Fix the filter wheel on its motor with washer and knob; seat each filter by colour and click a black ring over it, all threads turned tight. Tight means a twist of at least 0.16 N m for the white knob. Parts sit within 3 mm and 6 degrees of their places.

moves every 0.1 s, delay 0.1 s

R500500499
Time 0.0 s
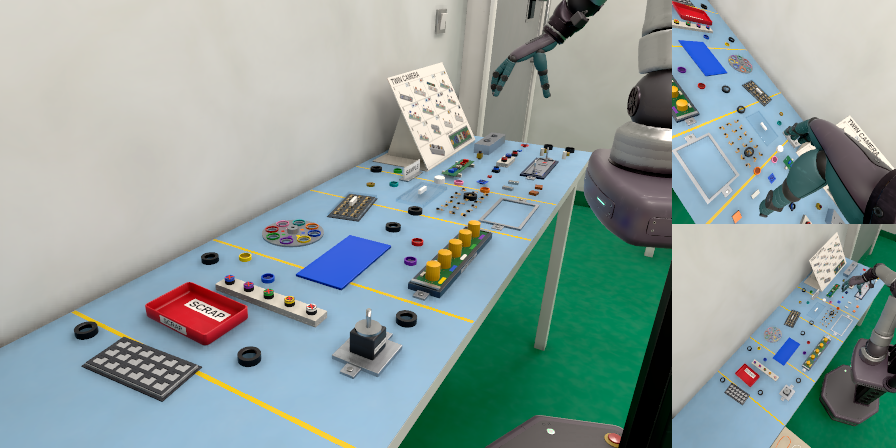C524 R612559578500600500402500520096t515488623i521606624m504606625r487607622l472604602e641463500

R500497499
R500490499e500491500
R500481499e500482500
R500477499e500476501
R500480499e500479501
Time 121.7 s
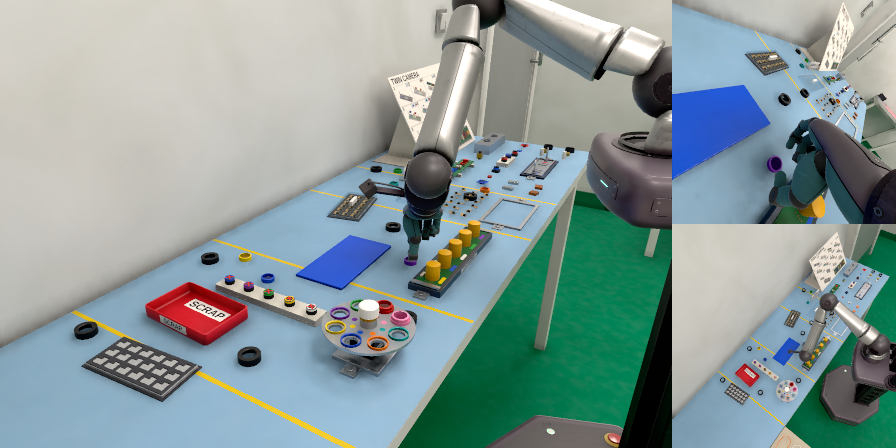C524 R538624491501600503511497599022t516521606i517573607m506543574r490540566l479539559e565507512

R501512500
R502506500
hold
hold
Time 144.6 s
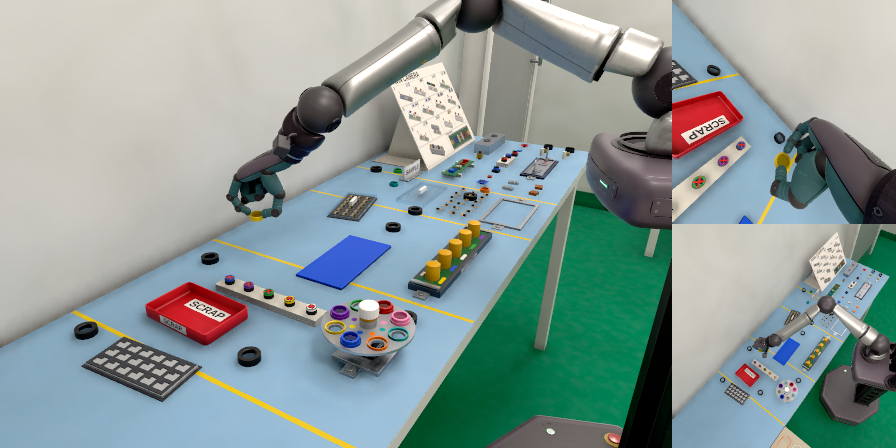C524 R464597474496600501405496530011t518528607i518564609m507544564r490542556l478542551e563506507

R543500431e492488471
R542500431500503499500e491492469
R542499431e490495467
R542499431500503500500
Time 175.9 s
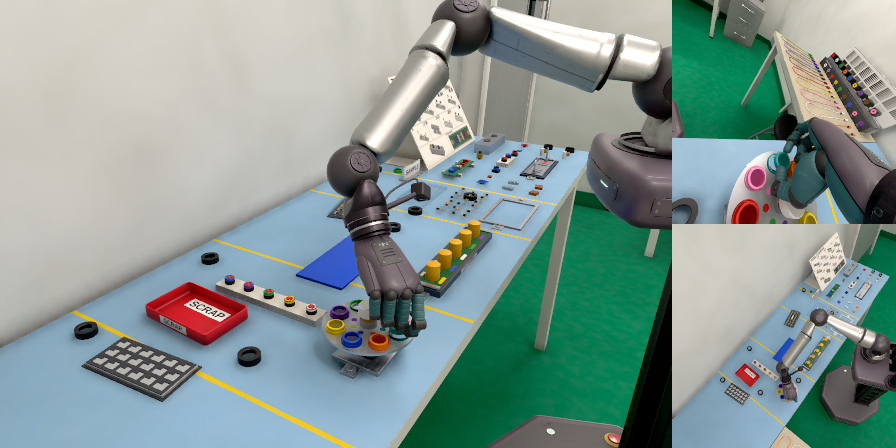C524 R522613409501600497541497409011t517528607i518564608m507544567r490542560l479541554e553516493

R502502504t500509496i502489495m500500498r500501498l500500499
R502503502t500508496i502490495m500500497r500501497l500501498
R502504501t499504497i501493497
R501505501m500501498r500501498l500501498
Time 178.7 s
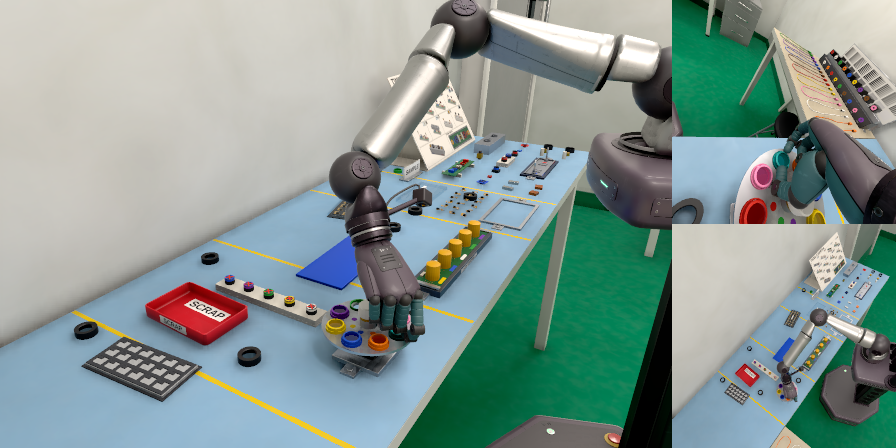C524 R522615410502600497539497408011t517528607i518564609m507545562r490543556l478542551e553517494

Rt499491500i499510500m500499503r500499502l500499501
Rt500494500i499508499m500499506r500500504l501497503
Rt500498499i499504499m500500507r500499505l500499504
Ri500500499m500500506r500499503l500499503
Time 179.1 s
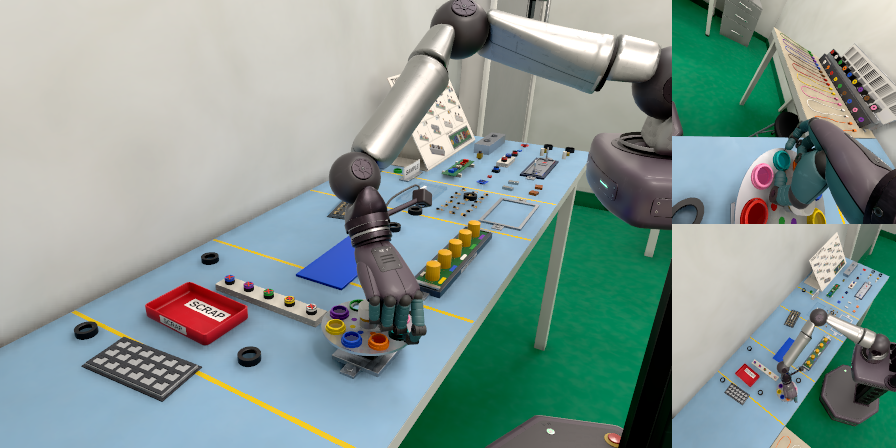C524 R522616410502600497539497408023t516521607i517572608m507544565r490543558l478541552e553517494

R501495501m500500506r500497504l500501504
R501488501r500498504l501499504
R501478501l501499504
R501467500r500500502
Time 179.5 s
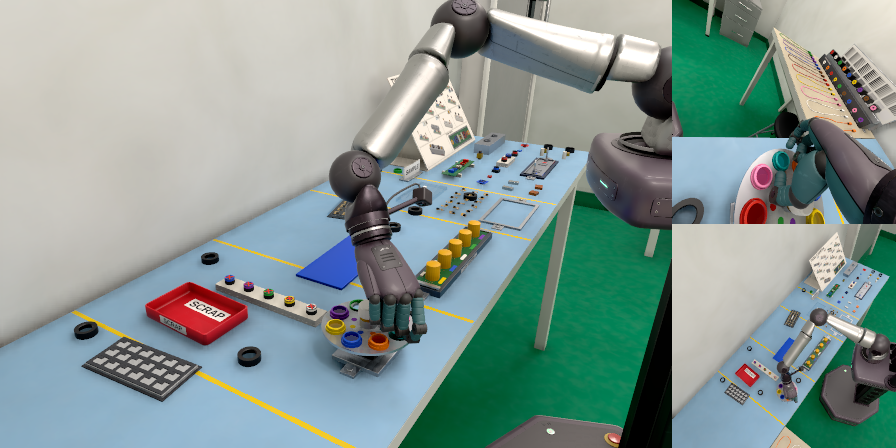C524 R522614410502600497539497408022t516521606i517572607m507544573r490540563l478540557e553516494

R501456500r500500502
R501446500
R501451501
R501467501
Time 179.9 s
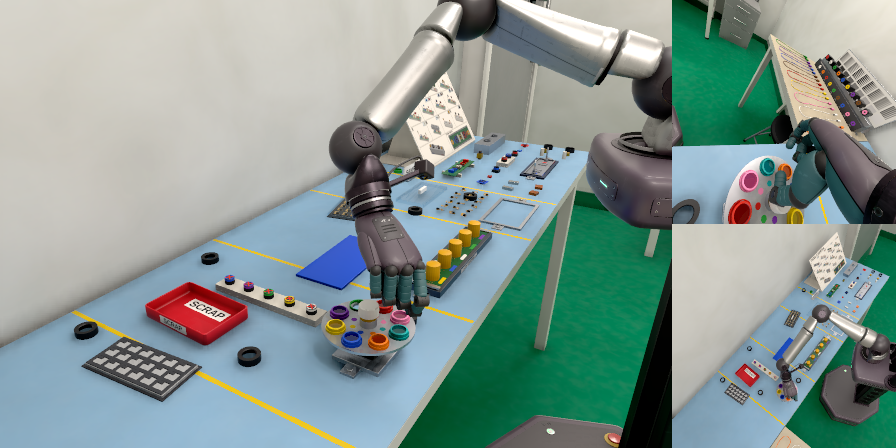C524 R522602410501600497539497408022t516522606i517572607m507544574r490540566l479539559e556508495

R502485501
hold
hold
hold
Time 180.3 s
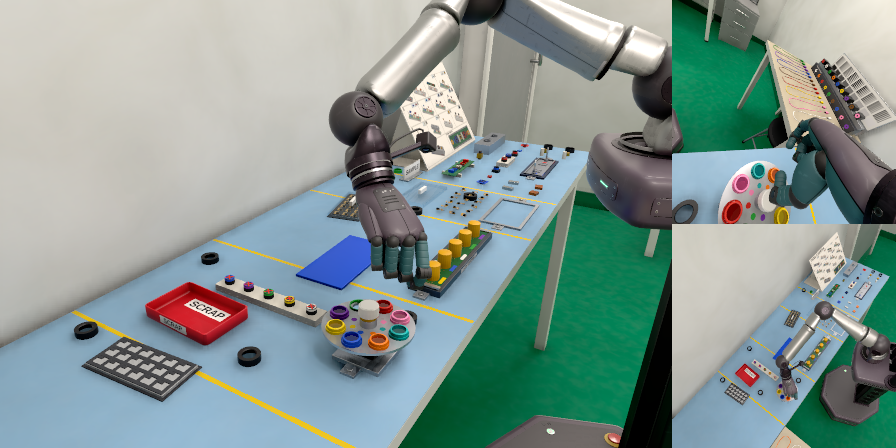C524 R522594410502600497539497408022t516522606i517572607m507544574r490540566l479539559e558503495

B504500500
B514501500
B528501500
B542502500
B551502500
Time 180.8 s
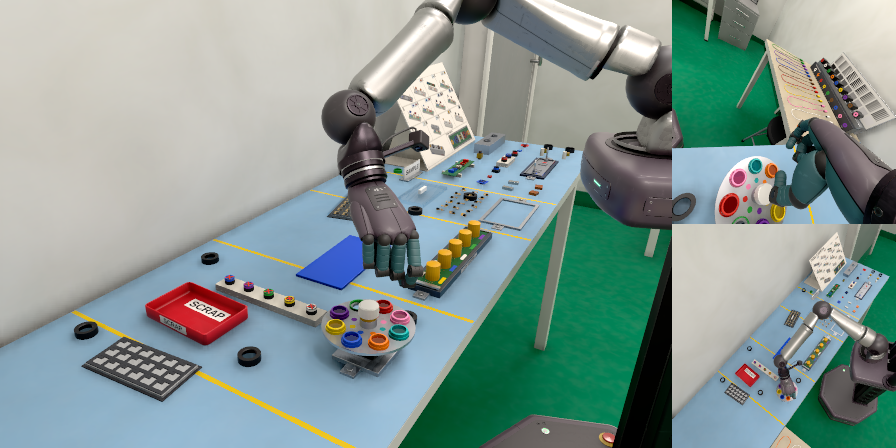C524 R517593411501600497539497408022t516522606i517572607m507544574r490540566l479539559e553503496

B554503500
B551503500
B543502500
B531501500
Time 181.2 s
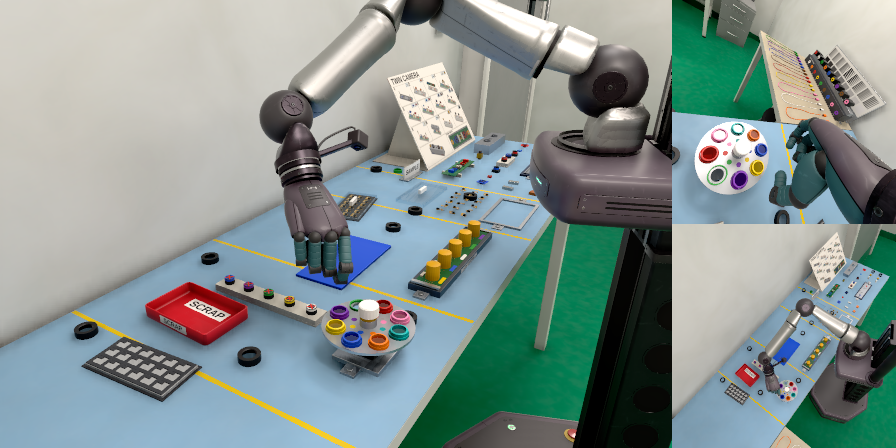C524 R494594414502600497539497408022t516522606i517572607m507544574r490540566l479539559e531504499

B516501500
hold
hold
hold
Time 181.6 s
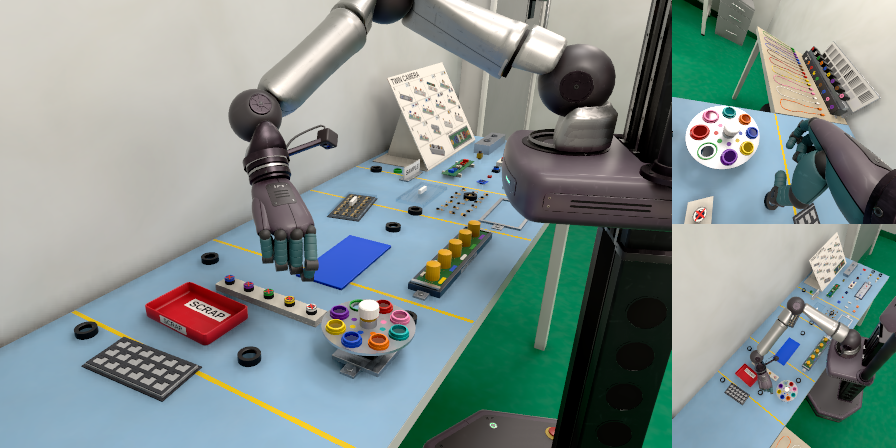C524 R486594415502600497539497408022t516522606i517572607m507544574r490540566l479539559e523503501

hold
hold
hold
hold
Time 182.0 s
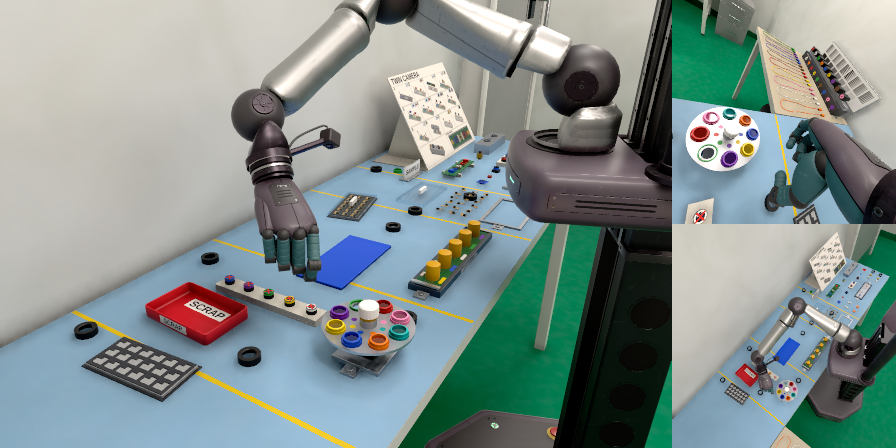C524 R487594415502600497539497408022t516522606i517572607m507544574r490540566l479539559e523503501

R501499502500501500500
R500499510500504500500
R498499521500510500500
R496499540500519501500
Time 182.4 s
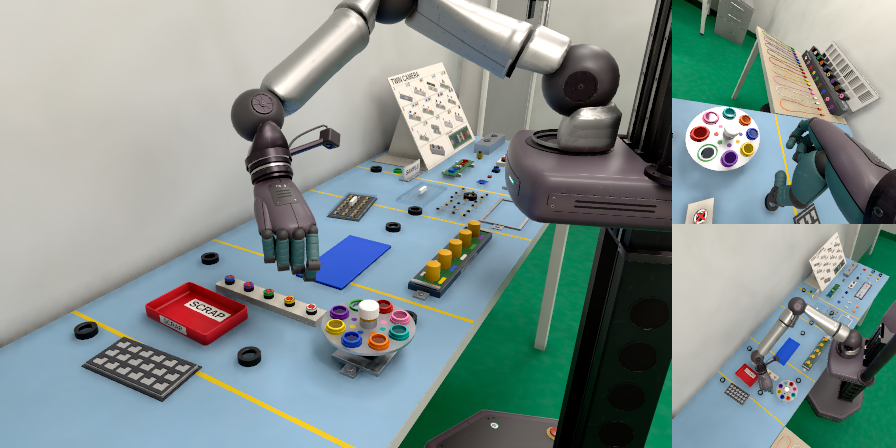C524 R487594416502600497538497407022t516522606i517572607m507544574r490540566l479539559e523503501

R495499557499528501500
R495499572499535502500
R496499580500540502500
R497499584500543502500
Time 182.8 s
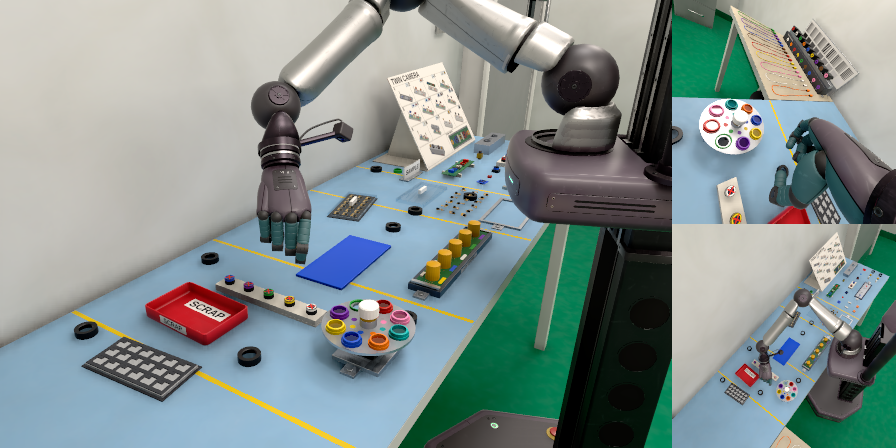C524 R485594432500600496512496401022t516522606i517572607m507544574r490540566l479539559e532498514

R498500586500544501500
R500500587500545501500
R502500587501545501500
R505500586501545501500
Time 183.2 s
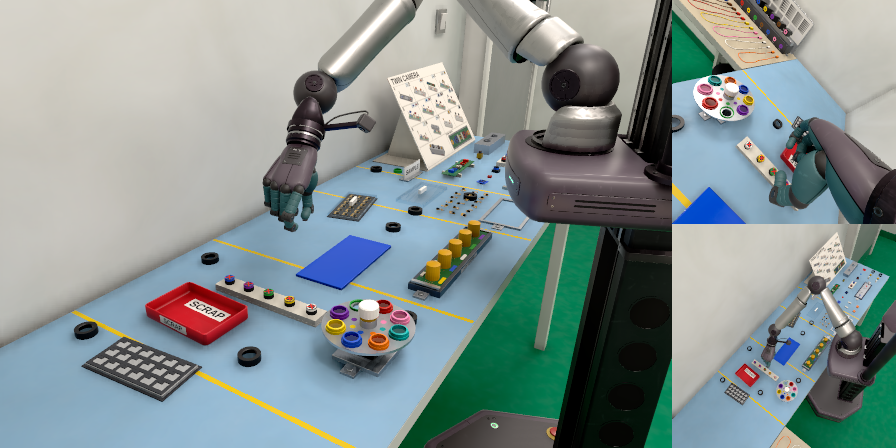C524 R484594460497600497463496407022t516522606i517572607m507544574r490540566l479539559e550489527

R507500586502545501500
R509500586502545501500
R510499585502545501500
R512499584502545501500
